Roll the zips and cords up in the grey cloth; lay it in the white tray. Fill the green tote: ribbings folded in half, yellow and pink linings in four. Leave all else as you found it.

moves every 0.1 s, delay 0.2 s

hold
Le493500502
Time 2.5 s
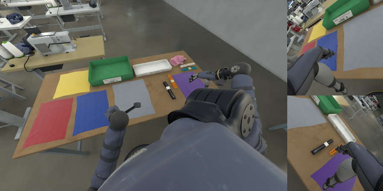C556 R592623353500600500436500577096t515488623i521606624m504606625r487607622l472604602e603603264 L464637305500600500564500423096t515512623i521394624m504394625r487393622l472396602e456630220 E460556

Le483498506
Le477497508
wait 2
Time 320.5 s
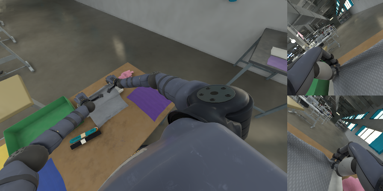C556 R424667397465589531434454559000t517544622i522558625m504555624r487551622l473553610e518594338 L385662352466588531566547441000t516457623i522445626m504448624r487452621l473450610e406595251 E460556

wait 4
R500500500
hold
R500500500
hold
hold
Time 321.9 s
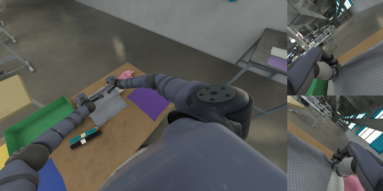C556 R425669396467590529433456560000t517544622i522558625m504555624r487551622l473553610e518594338 L387665351467590530566544440000t516457623i522445626m504448624r487452621l473450610e407595251 E460556

R508509494495500494500 L509514491495500495500
R507507493495500494500 L509512492495500494500
R507507493495500495500 L508509493495500494500
R506505495496500495500 L507506494495500495500
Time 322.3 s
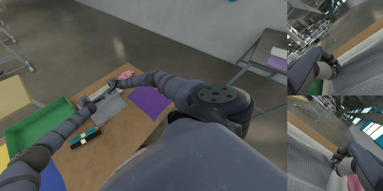C556 R428673392475594523430466563000t517544622i522558625m504555624r487551622l473553610e517590340 L391671347475594523570535437000t516457623i522445626m504448624r487452621l473450610e407597250 E460556

R506504495496500495500 L506505495496500496500
R504501496497500496500 L504503497497500496500
R504501497498500497500i498489496e495489504 L503502497497500497500
Rt500508497i498491497m500498499r500502500l500501500 Lt501488495i498510496m500502499r500498500l499498500
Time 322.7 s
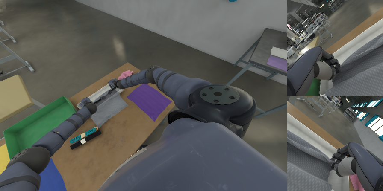C556 R431675390481597517428474565000t517544622i522558625m504555624r487551622l473553610e516586342 L393673345481597518572526435000t516457623i522445626m504448624r487452621l473450610e407597249 E460556

Rt499499500i499496498m500501500r500505500l500505500 Lt500499499i498503498m500497500r500493501l499495500
Rt499491502i500501500m500504501r500507500l499508500 Lt499507501i499497499m500493501r500493500l498487501
Rt499490503m500504501r500507500 Lt500510501i499496499m500493501r500493500l500491500
Rt499490503i500503501m500504501l500504500 Lt500510502i500496500m500495501r500493500
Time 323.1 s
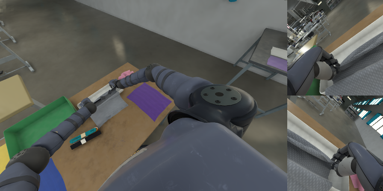C556 R431675390482597517428476565000t516542622i521557625m504556624r487555622l473558610e515584343 L394673345482597516572524435000t515458623i521444626m504445624r487447622l472445610e407596249 E460556

Rt500496501i500501500m500502500 Lt500505500l501498499
Rt500499500 Lt500501500
Rt500499500i500501500m500501500r500502500l500502500 Lt500502500i500498500m500498500r500497500l500497500
Rt500496500i500504500m500504500r500504500l500504500 Lt500504500i500496500m500496500r500496500l500496500
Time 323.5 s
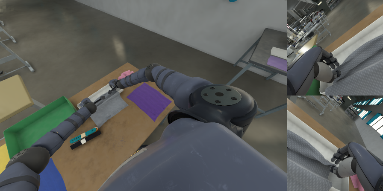C556 R431675390482597517428476565010t515534625i521559625m504560625r487560622l472562610e515584343 L394673345482597516572524435011t515466624i521441625m504441625r487441622l473439609e407596249 E460556

Lt500503500r500496500l500496500
Lt500502500
Rt500498500i500502500m500502500r500502500l500502500 Lt500502500i500498500m500498500r500497500l500497500
Rt500496500i500504500m500503500r500504500l500504500 Lt500504500i500496500m500496500r500496500l500496500
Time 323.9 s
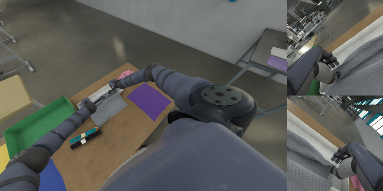C556 R431675390482597517428476565018t515530625i521563625m504563625r487564622l472565610e515584343 L394673345482597516572524435018t515469624i521437625m504437625r487436622l473434609e407596249 E460556

Rt500497500m500503500 Li500497500l500497500
hold
Rt500498500i500502500m500502500r500502500l500502500 Lt500502500i500498500m500498500r500498500l500498500
Rt500497500i500503500m500503500r500503500l500503500 Lt500503500i500497500m500498500r500497500l500497500
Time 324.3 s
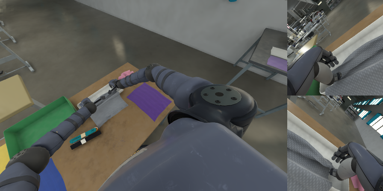C556 R431675390482597517428476565024t515527625i521566625m504566625r487567622l473569610e515584343 L394673345482597516572524435025t515473624i521434625m504433625r487433622l473431609e407596249 E460556

Rr500502500 Lr500498500
hold
Rt500498500i500502500m500502500r500502500l500502500 Lt500502500i500498500m500498500r500498500l500498500
R500496500t500498500i500502500m500502500 L500497500t500502500i500498500m500497500
R500492500t500498500l500502500 L500493500t500502500i500498500r500498500l500498500
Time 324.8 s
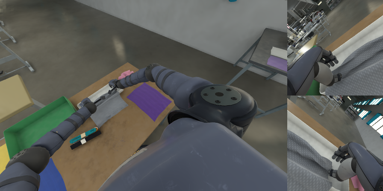C556 R431675390482597517428476565030t515525625i521569625m504569625r487570622l473572610e515584343 L394673345482597516572524435030t515476624i521431625m504431625r487430622l473428609e407596249 E460556

R501487499t500498500i500502500m500502500r500502500l500502500 L500487499t500502500i500498500r500498500l500498500
R501483498 L501482498e488491497
R502479497499500500500 L503479497e486489496
R504477496 L505478496e487490495
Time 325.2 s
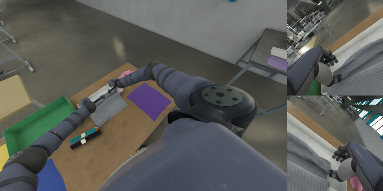C556 R431670389482597517428475565035t514522624i521572625m504572625r487572622l473574610e517580345 L394668344482597516572524435035t514478624i521428625m504428625r487427622l473425609e403594248 E460556

R507479494 L507480494e489492493
R509482492 L509482492
R508489494 L507489493
hold
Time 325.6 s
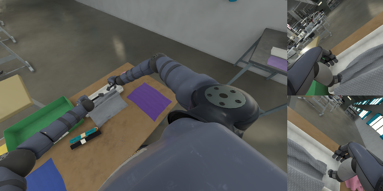C556 R434663388482597516428476565035t514522624i521572625m504572625r487573622l473575610e523572350 L396661342482597516572524435035t514478624i521428625m504428625r487427622l473425609e398591246 E460556

hold
hold
hold
hold
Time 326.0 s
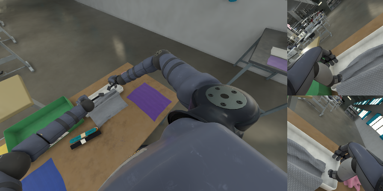C556 R435661387482597516428476565035t514522624i521572625m504572625r487573622l473575610e524571350 L398659341482597516572524435035t514478624i521428625m504428625r487427622l473425609e398590245 E460556

R503500495500499500500i500499500m500499500r500499500l500499500 L504500496500501499500i500501500r500501500l500501500
R506500489499498499500t501502500i500498500m500498500r500498500l500498500 L507501493499502499500r500502500l500502500
R510501483498497498500t501505499m500499500 L511502488498503498500t501495500i500503500m500502500
R512501478498497497500t500504500i500497500m500497500r500496500 L514502485497504497500t501497500i500503500m500504500r500504500l499502500
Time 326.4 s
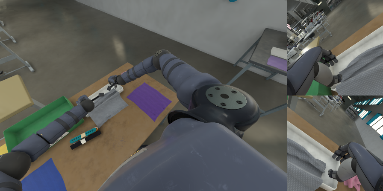C556 R436661385482597516427476565035t514522624i521572625m504572625r487573622l473574610e525571351 L398659340483597516572523434035t514478624i521428625m504428625r487427622l473426609e397591244 E460556

R515503473497496496500t500503500i500499500m500499500l500497500e510491504 L517503482497504497500t501497500m500501500l499503500
R517504470497495496500t501508498i500496499m500498499r500495500l500495500e510491504 L520505481497505497500t501492498i500505499m500503499r500505500l500505500e493499490
R518506469497495496500t501500500i500500501m501500500e511494503 L520508479496505496500t500501500i500501500m500501500
R517507469497495496500t500505499i500497500m500498500r500496500l500496500e510496502 L520509480496505496500t500496499i500503499m500503499r500504500l500504500
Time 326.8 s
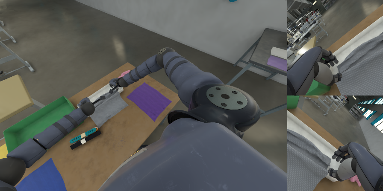C556 R441662375486598511423482561028t515526624i521569625m504570625r487569622l473572610e530568352 L405660333487598513568518429029t515475624i521431625m504431625r487431622l472429609e394591240 E460556

R517509469497495496500t499499501i500499500 L519512480496505496500t499502501i500502500m500502500
R516512470497495496500t499502501i500494500m500496501r500498500l500497500 L519514482496505496500t500498501i500504500m500505500r500503500l500503500
R516516472497495496500m500496500 L517517484496505497500
R514517476497496496500t500502500i500496500m500495500r500498500l500498500 L514518486496504498500t500497500i500503500m500504500l500502500
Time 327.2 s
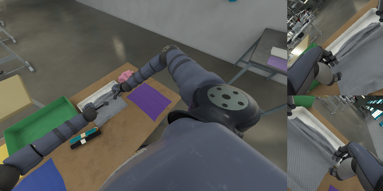C556 R449665362491599507418489556022t515530624i521567625m504568625r487564622l473567610e534568353 L414665325494599508564510424023t515472624i521435625m504434625r487436622l472433609e393593235 E460556

R512516480497497496500t500503499m500498499 L511517488497503498500i500501500m501500500
R509514484498497497500t501508498i500496499m500498499l500499500e498504499 L509515491498502498500t500492498i500503499m500501499r500501500l500501500
R507511488499498498500t500501500i500499500m501500500e498504499 L506511494t500499500i500499500m501500500
R504508491t500504499i500497499m500499500e499503499 L504508496499501499500t500494499i500503500m500502500
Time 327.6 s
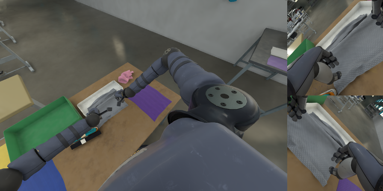C556 R455672352496600502414496552015t515532624i521562625m504563625r487562622l473565610e535571352 L419672319497600504560505420017t515470624i521438625m504437625r487437622l473435609e394596233 E460556

Rt500507498i500496499m500497500e500502499 L502504498t501489497i499505499m500504500
R501501499t500497501i500501501m500498501 Lt500501501i500501501m500501501
Rt500499500i500501500m500501500 Lt500499500i500501500m500501500
Rt500494502i500503501m500500501 Lt499508502i500497501m500499500
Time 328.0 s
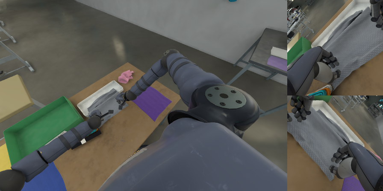C556 R456675349497600502414497551006t515539622i521558624m504561625r487562622l473564610e535572352 L421675317498600502559503419005t516461622i521441624m504440625r487438622l473436609e395597233 E460556

R500500500 L500500500m500499500
R500503500t500497501m500499500 L500503500
R499507500 L500507500
R499510501 L500510501
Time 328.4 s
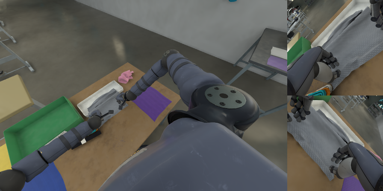C556 R456675349497600502414497551013t515533624i521561625m504561626r487562622l473564610e535572352 L421676317498600502559503419013t515467624i521439625m504439625r487438622l473436609e395597233 E460556

R499512501 L500511501
R499512501 L499512501e503502503
R499512500 L500511501
R499510501 L499509501
